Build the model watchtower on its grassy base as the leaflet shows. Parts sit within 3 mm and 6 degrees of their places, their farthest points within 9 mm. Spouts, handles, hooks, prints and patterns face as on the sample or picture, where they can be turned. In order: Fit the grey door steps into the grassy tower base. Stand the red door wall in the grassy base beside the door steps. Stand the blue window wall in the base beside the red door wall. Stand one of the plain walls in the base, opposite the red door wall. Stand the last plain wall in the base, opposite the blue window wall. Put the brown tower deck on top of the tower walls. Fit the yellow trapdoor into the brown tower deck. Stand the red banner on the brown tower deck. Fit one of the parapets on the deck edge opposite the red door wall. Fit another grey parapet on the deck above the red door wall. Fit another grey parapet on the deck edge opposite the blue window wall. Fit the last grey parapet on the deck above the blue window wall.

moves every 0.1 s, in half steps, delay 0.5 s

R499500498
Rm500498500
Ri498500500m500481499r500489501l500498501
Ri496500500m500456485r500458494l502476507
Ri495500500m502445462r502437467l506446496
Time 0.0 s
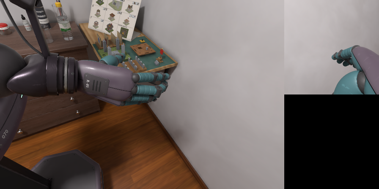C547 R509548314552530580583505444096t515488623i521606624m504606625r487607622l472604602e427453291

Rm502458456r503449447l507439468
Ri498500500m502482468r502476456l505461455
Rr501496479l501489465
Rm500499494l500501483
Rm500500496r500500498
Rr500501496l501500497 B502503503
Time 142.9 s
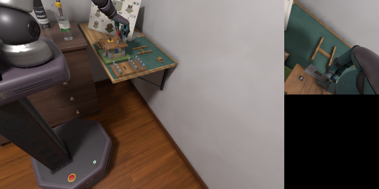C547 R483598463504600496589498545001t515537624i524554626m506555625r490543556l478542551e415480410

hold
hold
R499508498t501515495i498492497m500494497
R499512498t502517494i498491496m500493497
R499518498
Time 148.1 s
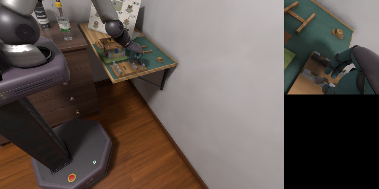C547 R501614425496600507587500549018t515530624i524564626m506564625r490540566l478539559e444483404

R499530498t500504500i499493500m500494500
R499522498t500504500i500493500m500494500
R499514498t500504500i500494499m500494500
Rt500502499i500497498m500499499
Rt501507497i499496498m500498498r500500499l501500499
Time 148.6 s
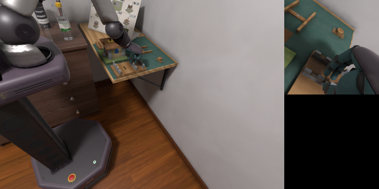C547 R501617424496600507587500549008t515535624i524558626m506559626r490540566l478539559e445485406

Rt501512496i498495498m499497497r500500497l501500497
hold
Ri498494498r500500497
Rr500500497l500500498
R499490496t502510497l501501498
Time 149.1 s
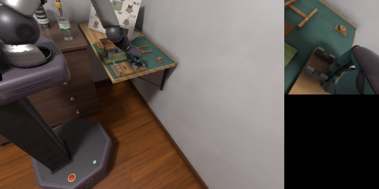C547 R501620424496600508587500549003t515536625i524553626m506554625r490540565l479539559e446488409

R499472496r500500497l501501498
R494444500r500500497l500501498
R484414508
R464396519r500501498l500500498
R441394531500502500500
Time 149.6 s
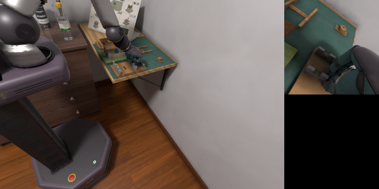C547 R501620424496600508587500549001t515537624i524554626m506555625r490540561l479540555e446488409

R420410540r499501499l500501498
R410432547502504499500
R407454549r499501499
R407470549501504497500
R408480546
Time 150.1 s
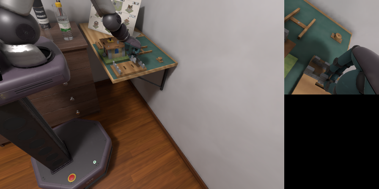C547 R497604427496600508588500548001t515537624i524554626m506554625r491541558l479540552e435475395

R407488549501502497500r500502499
R400496553502502499500
R396504554502502499500
R407512549502502499500
R427514535
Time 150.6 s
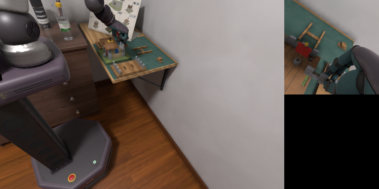C547 R478594437498600508589498546001t515537624i524554626m506554625r490542556l478542551e412471392

R456512521
hold
hold
hold
hold
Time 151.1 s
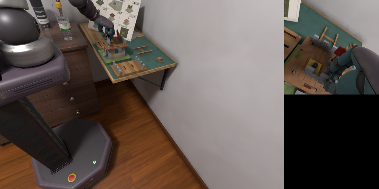C547 R459595447499600509590497544001t515537624i524554626m506554625r490543556l478542551e390476397

R499504498503500501500
R499508498506498504500
R501510496
R501510497
R501508497
R499508498
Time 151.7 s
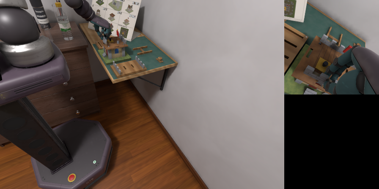C547 R457596449498600510590497544001t515537624i524554626m506554625r490543556l478542551e388477398

hold
Ri499493497m500497499
hold
hold
R499506498t502515495i497492497m500494498
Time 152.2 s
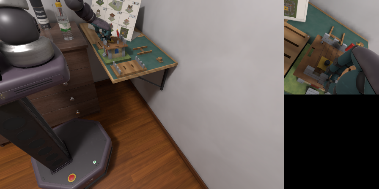C547 R457598449496599512589498545001t515537624i524554626m506554625r490543556l478542551e391477399

R499512498500502500500t502517493i497491496m500493497
R499516498t503518493i497490496
R499516498
R501510497
R501506497
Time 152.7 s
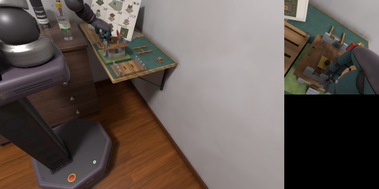C547 R457598449496599512589498545001t515537624i524553625m506555625r490543556l478542551e391477400

hold
hold
R501504497t501509497i499495498m500497498
R501500497t500501500i500501500m500499500
R501498497t500498500i500502500m500502500
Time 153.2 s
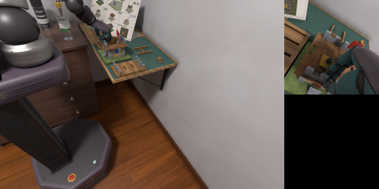C547 R457600449497599512590498544001t515538624i523553625m506554625r490543556l478542551e391479402

R501494497t500496500i500504500m500504500
R501476497499500498500t500493500i500510500m500509500r500499502l500499501
R504456492t501493500i500508500r500496504l500498505
R510440480497500499500t501497500m500505500r500499505l501498505
R521440461495500497500m500501500r500499503l501498504
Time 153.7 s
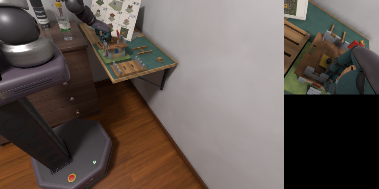C547 R457600449497599512590498544003t514536624i523554626m507555625r490543556l478542551e391479402

R538460438490498497500t500501500r500501504l501500504
R551486419488496496500l500500504
R559516406485496494500r500501503
R562540401485496494500r500500502
R560558404485496494500
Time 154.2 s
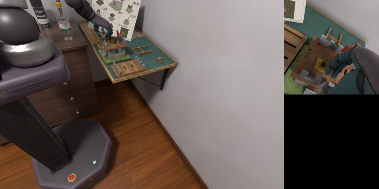C547 R458592446498599510590498544018t515530624i523563625m507564625r490541561l479539556e390474393

R557568407485496494500r500499501
R553578412485496494500r500499501
R547584421488496496500e571560615
R536580439e564568614
R524566458495500497500e550566597
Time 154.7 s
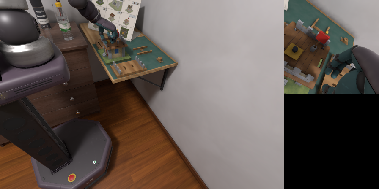C547 R470595428501600501588499547018t515530624i523563625m507563625r490541565l478539560e400472392

R511542477497500499500e531546561
hold
hold
hold
hold
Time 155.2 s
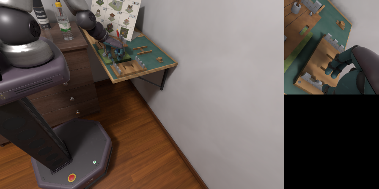C547 R479611414504600493587500549018t515530624i523563625m507563625r490540566l478539560e414482413

R501512497t500505500i500495500m500495500
R501522497
R501530497i500495500m500495500
R499528498t500504500i500494500m500495500
R499522496t500504500i500495500m500495500
R499514496t500504500i500494500m500495500
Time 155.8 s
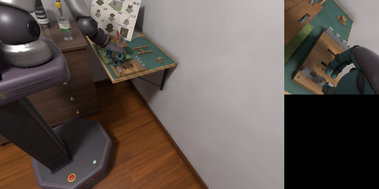C547 R479614412504600492587500549017t515530624i523563625m507563625r490540566l478539560e416486417

Rt500499500i500498500m500495500
Rt500504499i499497499m499498499
R499502498t501510497i499496498m499497498r500500497l501500498
Rt501513496i499496498
Ri499494498m500495498r500500497l501501497
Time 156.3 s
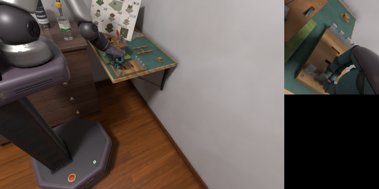C547 R479619413504600492587500549004t515536625i524555626m507555626r490540566l478539560e418492423

Rr500500497l501500497
R499490498
R499474498r500500497l500500498
R498446501500498500500
R496418508500494500500m499495497r500501497l500500498
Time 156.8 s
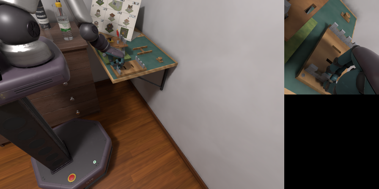C547 R479620412504600492587500549002t515537624i524554626m506554626r490540563l479539558e418492424

R488398521500484500500
R481388536500474500500r500501498l500501498
R475392551500466500500
R472402560500458500500r499501498
R475424557502462499500l500501499
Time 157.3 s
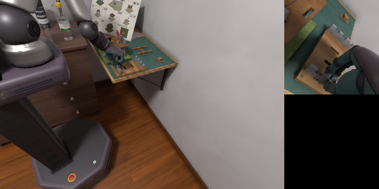C547 R479615413504600492587500549001t515537624i524554626m507554626r490540560l479540554e416484415

R481448542502470499500
R487466530502478499500
R488478521500484500500
R491482518500486500500
R491484518501488502500
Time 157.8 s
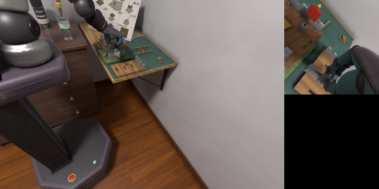C547 R475594422506600493575500566001t515537624i524554626m506554625r490542557l478541552e411467381

R491484518501488502500
R491484518503488501500
R491484518502486499500e520500472
R490486520502486499500e521500474
R492486520500484500500
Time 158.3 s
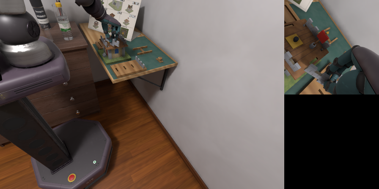C547 R472587428507600494564500577001t515537624i524554626m506554625r490542556l478541551e415465371

R490486520500484500500
R490486520501484502500
R490486520501486502500
R487482530503480501500e519502487
R479478545502468499500e531502485
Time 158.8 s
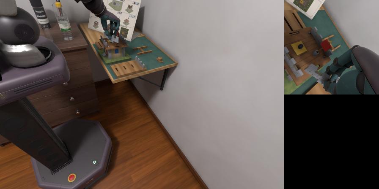C547 R471584433508600496557499582001t515537624i524554626m506554625r490542556l478541551e419465366

R475474557502460499500
R473472564502454499500
R473474564503452501500
R473478564503452501500
R475484563503452501500
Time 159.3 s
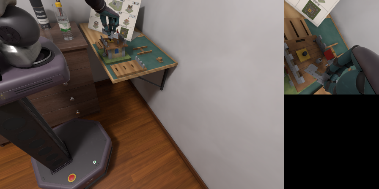C547 R469581438508600497547499588001t515537624i524554626m506554625r490542556l478541551e423466362

R476490561502454499500
R478496560502454499500
R479502558502454499500
R481508557503452501500
R483514554503452501500
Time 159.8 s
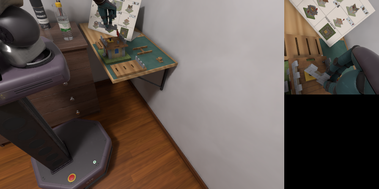C547 R463576451509600500516499599001t515537624i524554626m506554625r490542556l478541551e438469359

R489524548503454501500t502511497i498493497m500495498r500501500
R493538542503454501500
R503558528502460499500
R513578513502466499500
R522584497502478499500
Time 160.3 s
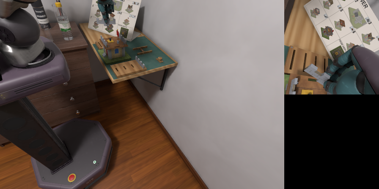C547 R459576464508600504482498598001t515537624i524554626m506554625r490542556l478541551e459478362

R524576483500488500500
R518552483
R511528488
hold
hold
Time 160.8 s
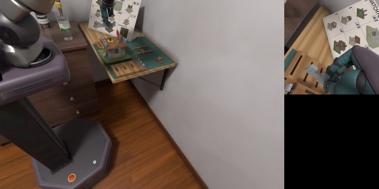C547 R459587471506600507455497589001t515537625i523554626m506554626r490543556l478541551e478495368

hold
hold
R497500497501504497500
R497504497501506497500
R497508497501506497500
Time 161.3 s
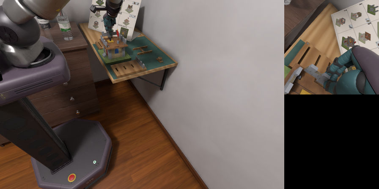C547 R462596469506600507452497588001t515537625i523554626m506554626r490543556l478541551e481499368

R497508497
R497508499
R497506499
R499506498
R499504498
hold
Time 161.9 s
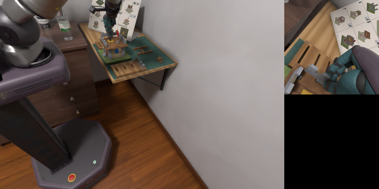C547 R462597469507599507454497589001t515537625i523554626m506554626r490543556l478541551e480498369

hold
R499506498499500498500t502513496m500494497
R499512498t502518494i498491497m499492496
R499518498t503518493
R499520498
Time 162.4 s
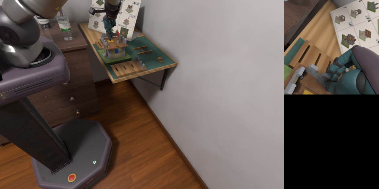C547 R462598469507599508455497589001t515537625i523553626m506554626r490543556l478541551e480498369

Ri498490496m500491496
hold
hold
R499504498t502513495i499493497m499494497
R499500498t500505499i500498499m499498499
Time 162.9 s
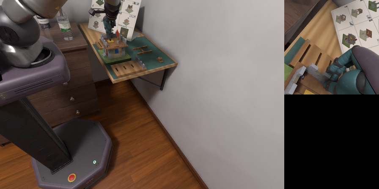C547 R462600469508599507454497589001t515538624i523554626m506554625r490543556l478541551e480498371

R499498498t500499500i500501500m500501500
R499494498t500497500i500503500m500503500
R499476496t500496500i499505500m500505500
R501452496t500492500i500511500m500509500r500499502l500499502
R503422495500504500500t500495500i500508500m500507500r500498506l501498506
R509402490501508502500i501504500r500500505
R521398482499518504500m500501500r500499503l500500502
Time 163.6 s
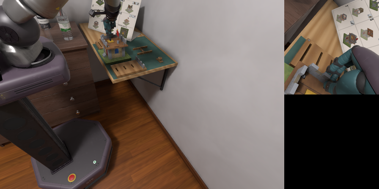C547 R462600469508599507454497589003t515536625i523555626m506555626r490543556l478541551e480498371

R535410473498530507500t500501500r500500502l500500502
R545432466497540510500r500500502
R550456460495544510500r500500502
R553476457496546512500r500500502l501500502
R555490456498546511500r500500502
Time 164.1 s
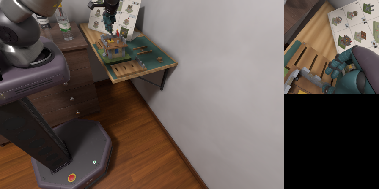C547 R463588468508599507457497590019t515530624i523564626m506564625r490541561l479539557e475491364

R555500458498548511500r500500502
R555506458499548511500r500499501
R555512456499548511500r500499501
R555518456499548511500
R555522456501546510500
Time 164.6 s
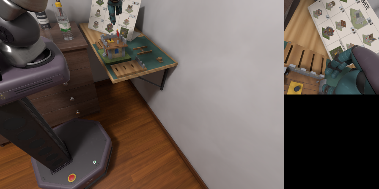C547 R472577461503600503484497599018t515531624i524564626m506564625r490541564l479539559e465483356

R555528456501546510500
R554530454501546510500
R554534454503548509500
R554538454503548509500
R554544454506548511500
